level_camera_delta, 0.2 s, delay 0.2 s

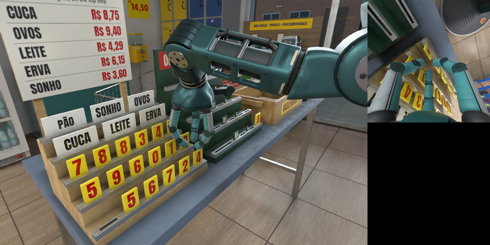R 13 248 482, -4 100 5, -23 4 -97, 21, tips 0 -18 153, 16 9 153, -16 9 152. Camera 354, -1 38 92, 100 3 0

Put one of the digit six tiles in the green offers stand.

R434500430499499501499t500499500i500500501m500500500
